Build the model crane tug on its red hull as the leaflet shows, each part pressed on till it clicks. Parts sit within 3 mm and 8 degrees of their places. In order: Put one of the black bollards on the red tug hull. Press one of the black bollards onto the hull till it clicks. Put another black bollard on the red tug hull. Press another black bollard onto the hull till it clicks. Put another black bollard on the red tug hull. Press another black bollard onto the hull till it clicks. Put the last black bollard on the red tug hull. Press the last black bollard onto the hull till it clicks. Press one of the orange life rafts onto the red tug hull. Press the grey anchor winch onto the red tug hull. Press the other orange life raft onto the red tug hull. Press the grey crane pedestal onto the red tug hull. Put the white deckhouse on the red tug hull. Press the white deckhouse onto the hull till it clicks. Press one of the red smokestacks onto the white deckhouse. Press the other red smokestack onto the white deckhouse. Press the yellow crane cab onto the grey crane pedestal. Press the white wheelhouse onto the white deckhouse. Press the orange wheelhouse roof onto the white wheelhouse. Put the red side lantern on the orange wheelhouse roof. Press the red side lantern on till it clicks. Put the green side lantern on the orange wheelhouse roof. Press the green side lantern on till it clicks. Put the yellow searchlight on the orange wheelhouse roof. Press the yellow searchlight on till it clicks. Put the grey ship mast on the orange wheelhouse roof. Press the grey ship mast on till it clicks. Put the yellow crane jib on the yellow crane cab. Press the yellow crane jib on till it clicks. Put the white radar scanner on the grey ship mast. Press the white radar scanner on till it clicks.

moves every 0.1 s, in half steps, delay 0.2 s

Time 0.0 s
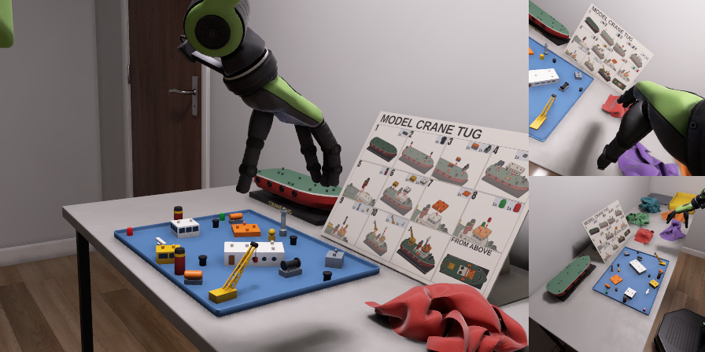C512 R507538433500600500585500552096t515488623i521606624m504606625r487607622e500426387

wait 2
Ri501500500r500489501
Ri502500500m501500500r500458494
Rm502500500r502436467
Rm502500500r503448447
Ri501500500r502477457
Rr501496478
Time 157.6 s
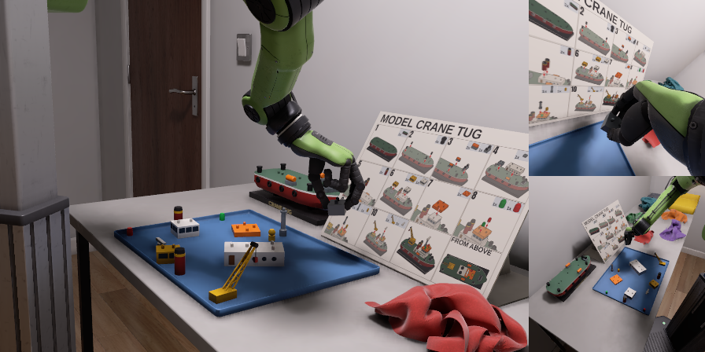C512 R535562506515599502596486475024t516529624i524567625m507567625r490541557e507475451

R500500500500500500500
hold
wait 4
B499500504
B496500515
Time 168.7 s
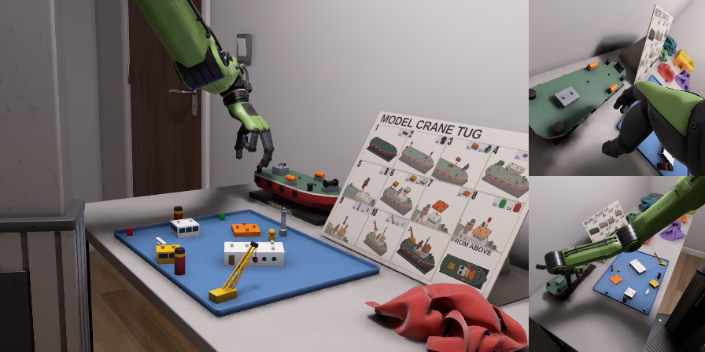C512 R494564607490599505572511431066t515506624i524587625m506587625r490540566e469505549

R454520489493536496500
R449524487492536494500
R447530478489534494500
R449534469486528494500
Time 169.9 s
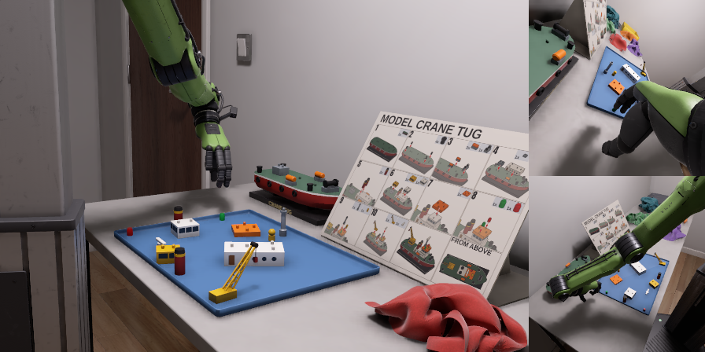C512 R475575596499600493532493406066t515506624i524587625m506587625r490540566e455504556

B474500483
B461501475
R503496492 B450501467
B442502462
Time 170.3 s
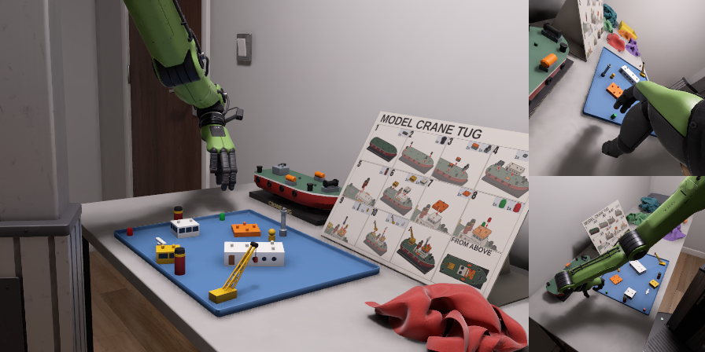C512 R480576587499600492529493405066t515506624i524587625m506587625r490540566e458504550

R501498499 B436502459
B435502458
B437502458
B441502460
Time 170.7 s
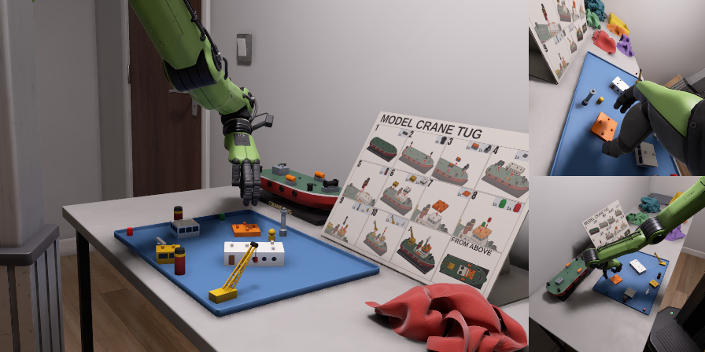C512 R495575552498600493518493402066t515506624i524587625m506587625r490540566e468504520

B449502466
R498500503 B460501474
B474501483
R497502508 B488500492
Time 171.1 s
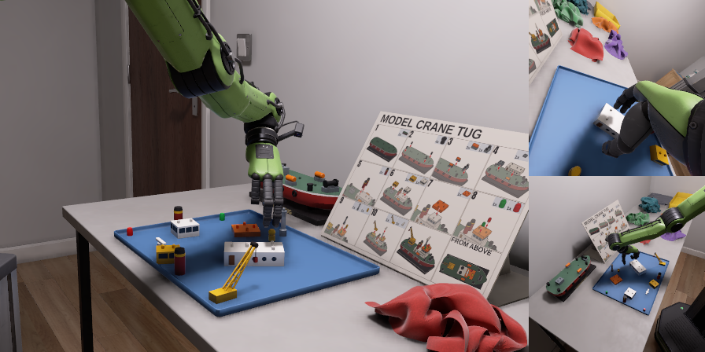C512 R506575514497600493507494400066t515506624i524587625m506587625r490540566e476504482

hold
R499502506
hold
hold
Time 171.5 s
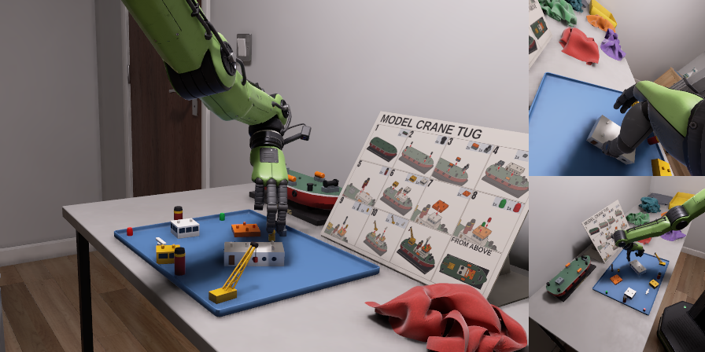C512 R507575511497600493505493400066t515506624i524587625m506587625r490540566e476504478

R499522490504500498500 B500500500
R500546488507500497500
R499556490507500497500
R499546497508500498500
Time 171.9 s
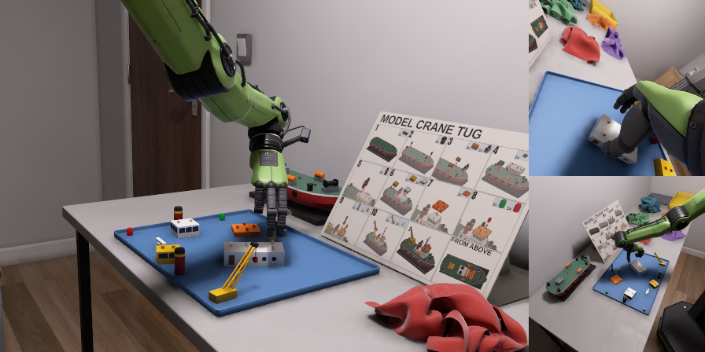C512 R507578510498600495505495400066t515506624i524587625m506587625r490540566e476504478

R498536499
R498524499504500500500
R500512500503500499500
hold
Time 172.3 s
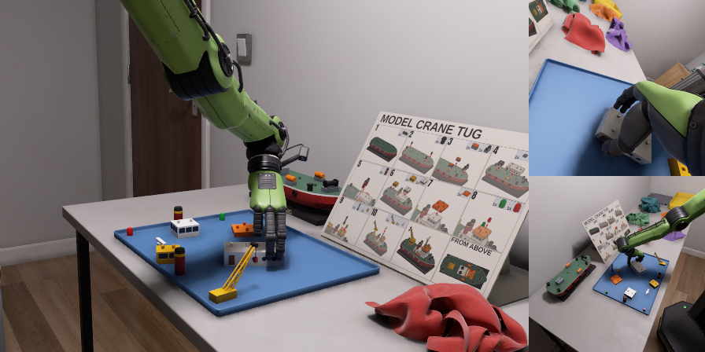C512 R507588509499600499505499400066t515506624i524587625m506587625r490540566e475504479

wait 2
Rt500505500i500495500m500496500
Rt500506500m500495500
R500500500t500506500i500494500m500495500
Rt500505500i500495500m500495500
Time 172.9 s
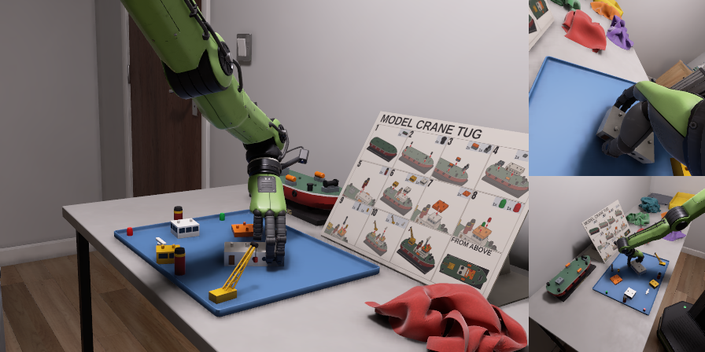C512 R507588509500600500505500400064t515507624i524586625m506587625r490540566e475504480

Rt500505500i500495500m500495500
Rt499500500i499500500m500495500
Rt500508500i499496500m500497500
Rt502525496i499489498m500490497r500501498
Rt503540490i499481497m500483495r500500497
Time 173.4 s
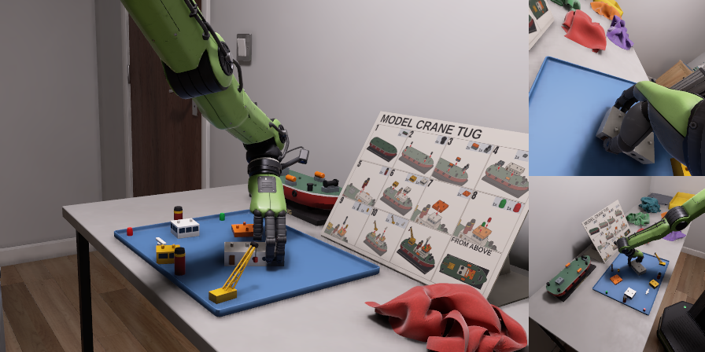C512 R507589509500600500505500400054t515511624i524581625m506580626r490540566e475504480

Rt504542487i498479496m499480494r500500497
R500496500t504543486i498477495m499479493r500500497
R500478500498498499500m499478493r500500497
R503456502497496498500
R517436510500490500500r500501497
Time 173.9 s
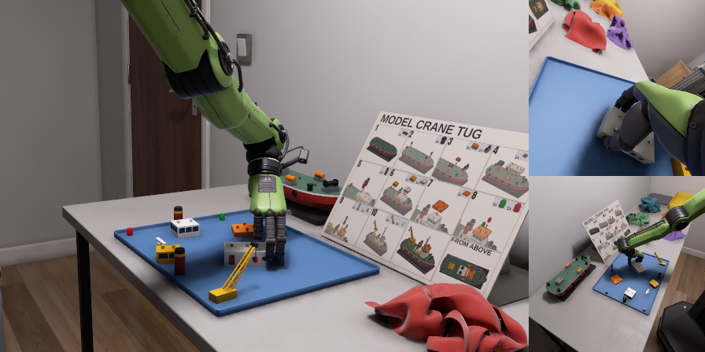C512 R507588509500600500505500400049t515515624i524579625m506579625r490540562e475504480

R535428519506482501500
R552432522510474503500
R560442520511468504500r500501498
R558450516509466505500
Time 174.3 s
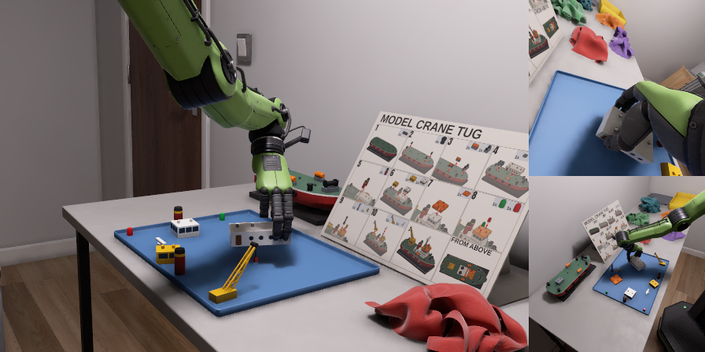C512 R510577511500600501513501401049t515515624i524579625m506579625r490541559e477507473

R551458512506466506500
R543466507504468505500r500501499
R536474506505470503500
R521486503503480502500
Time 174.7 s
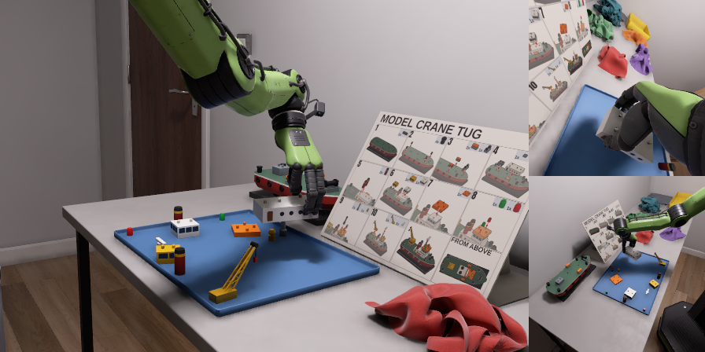C512 R523565515495600507538508408049t515515624i524579625m506579625r490542557e485505469

R508494502
hold
hold
B501500501
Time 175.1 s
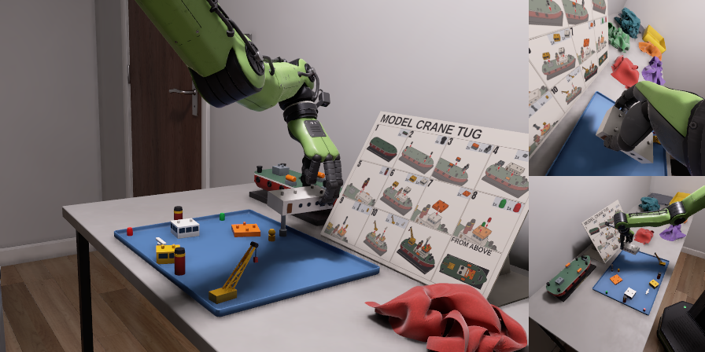C512 R527563516492599508549510413049t515515624i524579625m506579625r490543556e487505468

B508500507
B522500518
B537501531
R497504512 B549502542
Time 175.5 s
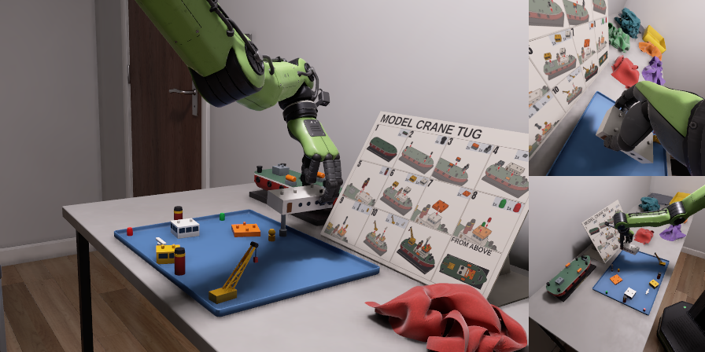C512 R526562517493599508549511414049t515515624i524579625m506579625r490543556e487505469

B557502548
B560503548
B557502547
B548502540
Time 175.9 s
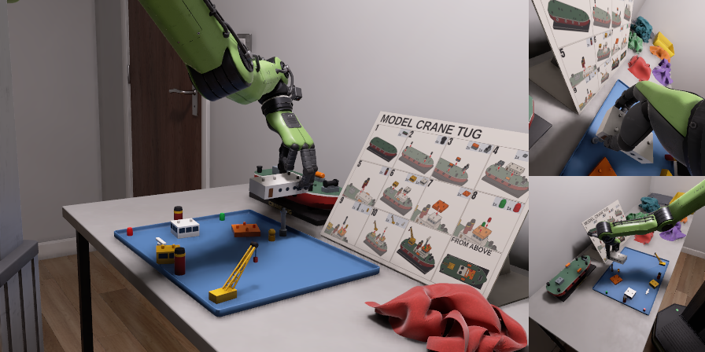C512 R516563551492599507558511419049t515515624i524579625m506579625r490543556e481505498

B536501530
B522501518
R501496493
hold
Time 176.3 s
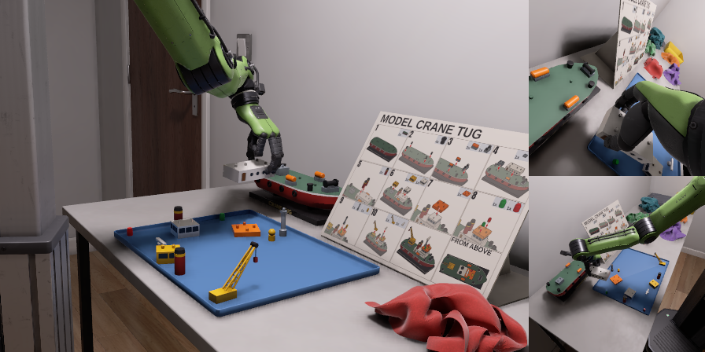C512 R500563584491599505567510427049t515515624i524579625m506579625r490543556e472505527

hold
hold
hold
R513496513501486501500
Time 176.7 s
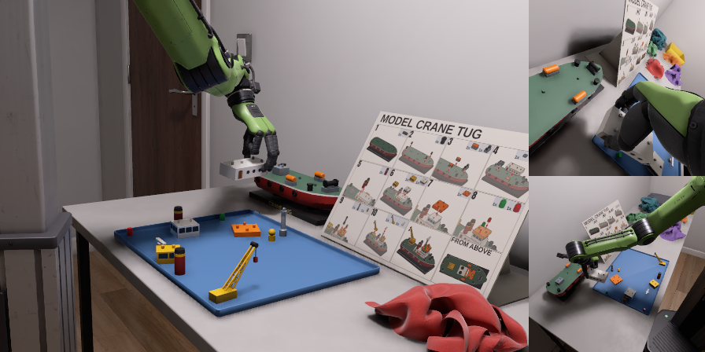C512 R499562586491599506568510427049t515515624i524579625m506579625r490543556e472505530

R528488517503470503500
R538486518504462504500
R537490520503462503500
R534492523504462501500
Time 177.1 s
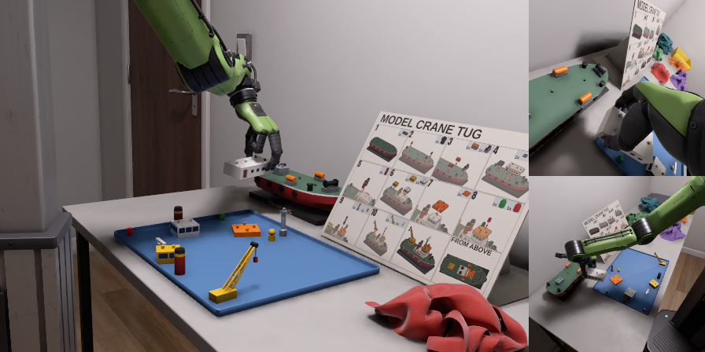C512 R501562588489599506575512435049t515515624i524579625m506579625r490543556e473505529

R532494524503462500500
R531494523503462500500
R530492521503462497500
R528492520503462497500
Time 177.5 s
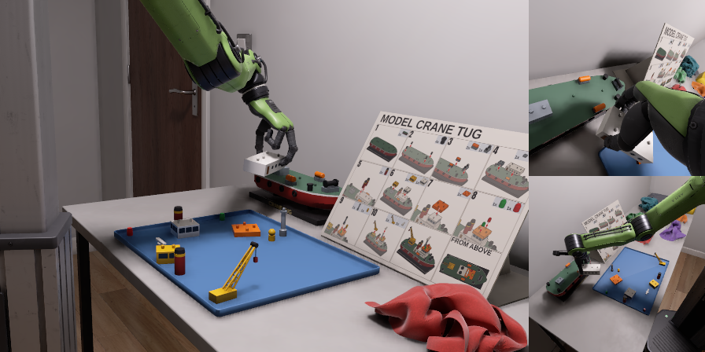C512 R509560593486599504590514458049t515515624i524579625m506579625r490543556e477503528

R524494521501464496500
R523494523501464496500
R520494523503462494500
R518494521501462493500
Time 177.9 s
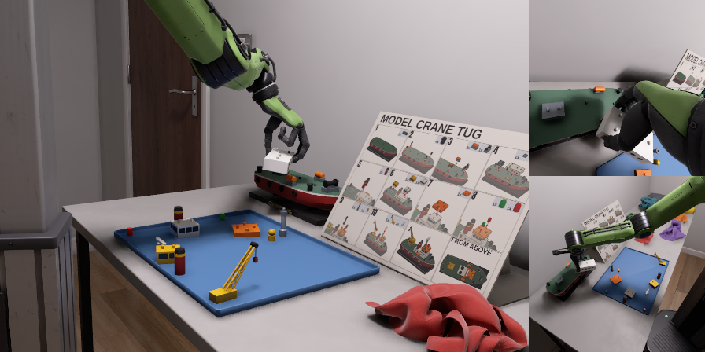C512 R515559597487599502598513484049t515515624i524579625m506579625r490543556e480502527

R518494521501462493500
R517494520500464492500
R516496521500464492500
R513498521500464492500
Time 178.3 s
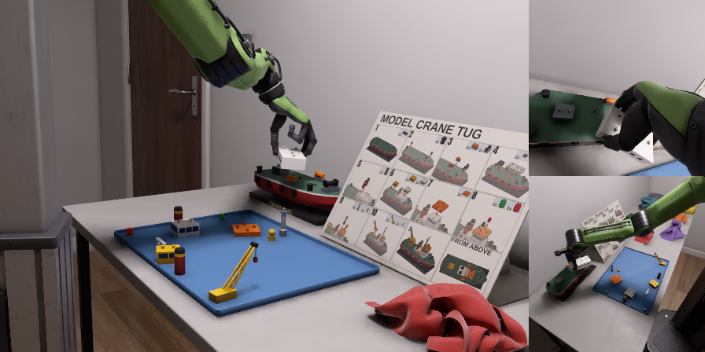C512 R519558602492600500599508512049t515515624i524579625m506579625r490543556e482501526

R510500521500464489500
R511504520500464489500
R511506517500468489500
R507504510500480494500
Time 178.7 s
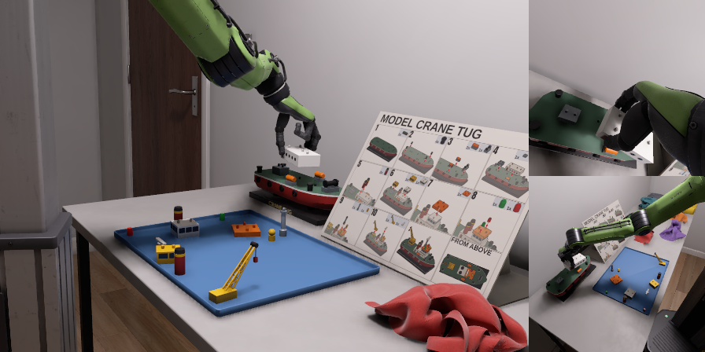C512 R522558606499600498593502537049t515515624i524579625m506579625r490543556e483501525

R503502503500492497500
R500498500
hold
R499502499
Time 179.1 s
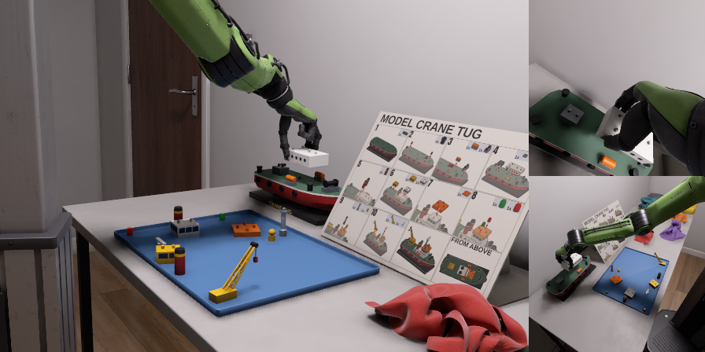C512 R524559609504600498586497552049t515515624i524579625m506579625r490543556e483501525

R499524499500498503500
R500546500
R500548500501498504500
R501538499503498503500
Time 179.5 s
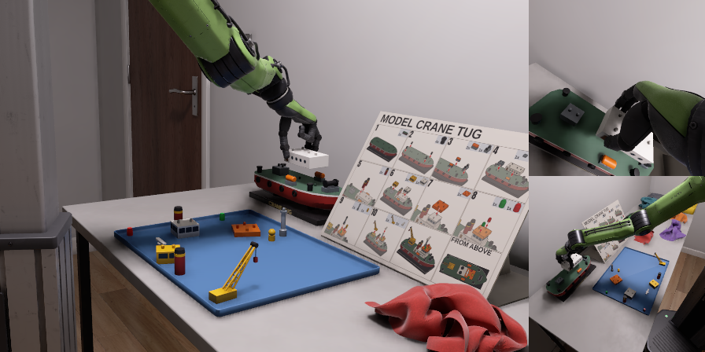C512 R524561609504600499585497552049t515515624i524579625m506579625r490543556e483501525

R500524497501498501500
R500516497t503543486m499478494
hold
R499502499500500500500
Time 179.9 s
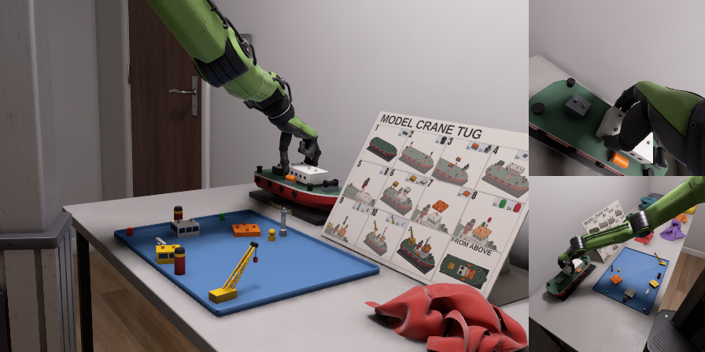C512 R524570609501600500585499553049t515515624i524579625m506579625r490543556e480501527

hold
hold
R499500501
R497500503
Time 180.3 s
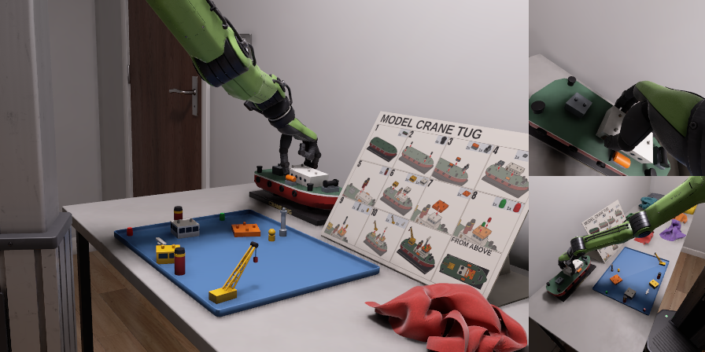C512 R524571609501600500585499553049t515515625i524579625m506580626r490543556e480501527

hold
R494498500
R496498499
R496498496
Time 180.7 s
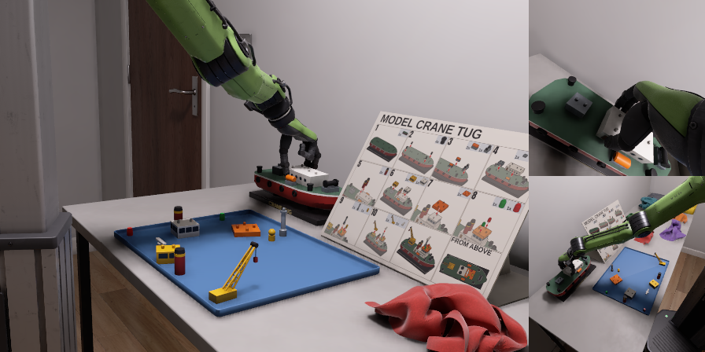C512 R524571609501600500585500553049t515515624i524579625m506580626r490543556e480501528

R496498496
R499500496
R500500497
R501498499
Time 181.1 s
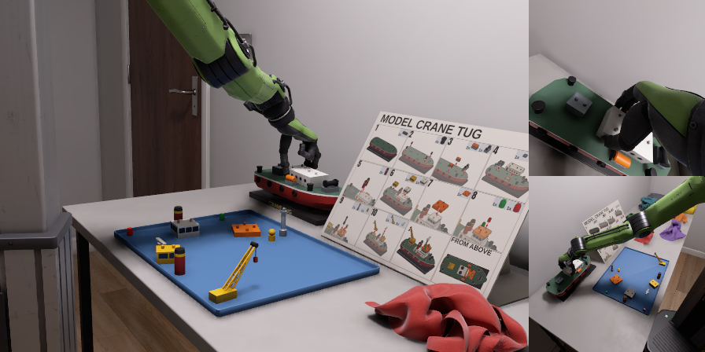C512 R524571609501600500584499553049t515515625i524580625m506580626r490543556e481502527

R501498501
hold
R500500503
R497498503
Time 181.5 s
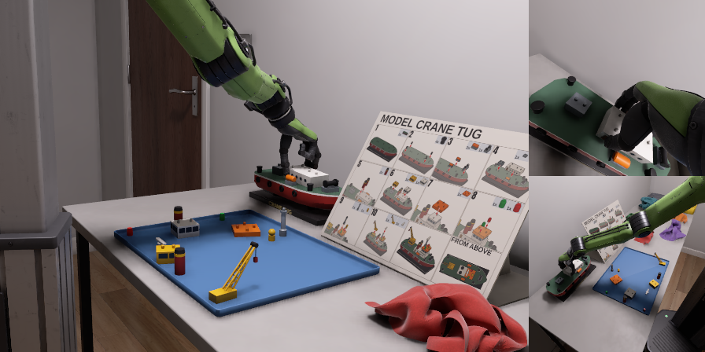C512 R524571609501600500585499553049t515515625i524579625m506580626r490543556e480501528

R497498500
hold
R499498499
hold
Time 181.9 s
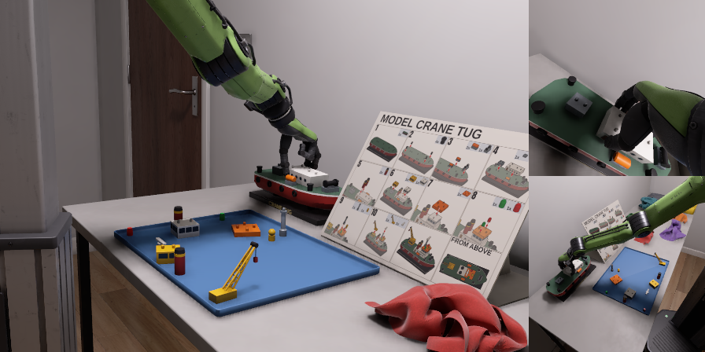C512 R524571609501600500585500553049t515515625i524580625m506580626r490543556e480501528

hold
R499498501
R499498504
R494498503
R494498500500500500500
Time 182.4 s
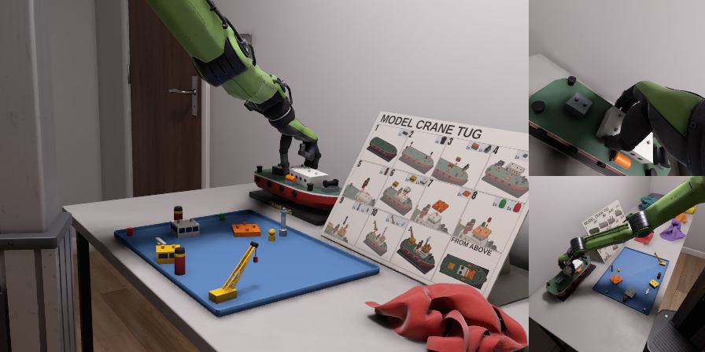C512 R524571609501600500584500553049t515515625i524579625m506580626r490543556e480501528

R494498497
R493498496
R497500494
R500500494499500499500
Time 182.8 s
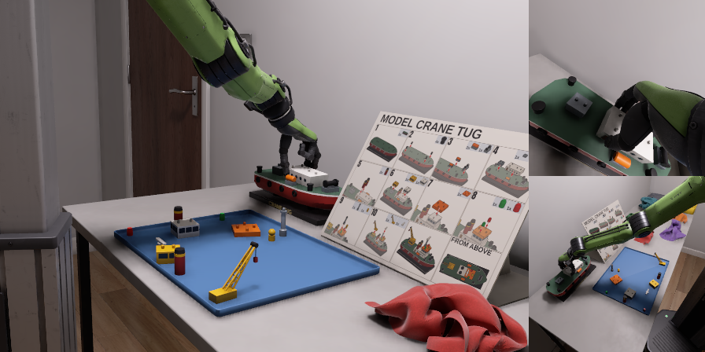C512 R524571609501600500585499553049t515515624i524580625m506580626r490543556e480501527

R501498496
R503500500
R504500501
R501500504500500500500
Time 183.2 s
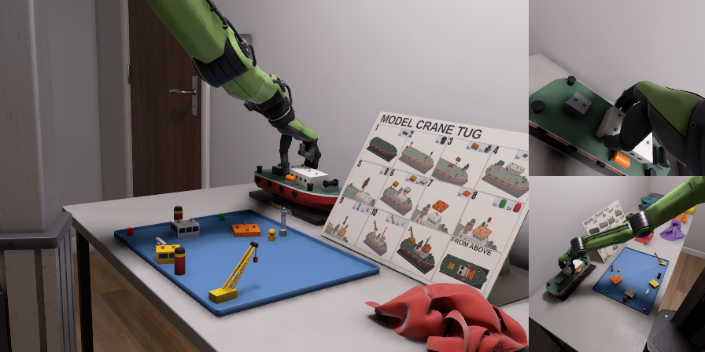C512 R524571609501600500584499554049t515515625i524580625m506580626r490543556e481501527

R499498504
R496498504
R497498500500500500500
R497498497
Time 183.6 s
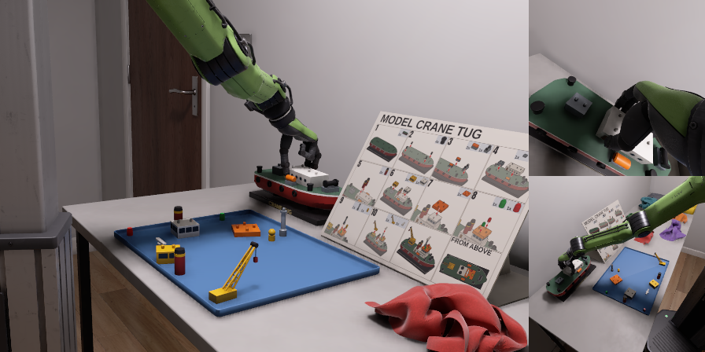C512 R524571609501600500584500554049t515515625i524579625m506579626r490543556e480501529

hold
hold
hold
R499488499
R499480499500500497500
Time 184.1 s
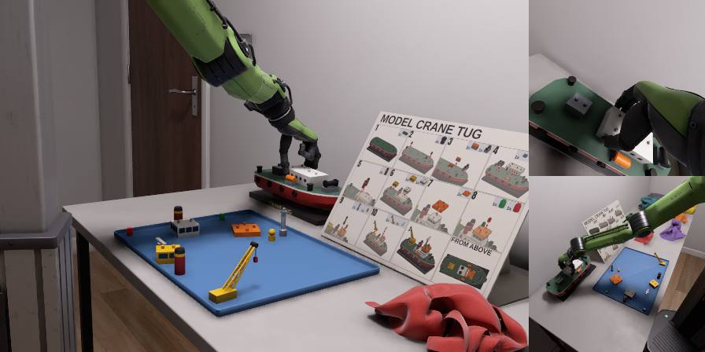C512 R524571609501600500584500553049t515515625i524579625m506579626r490543556e480501528

R499482499
hold
hold
hold
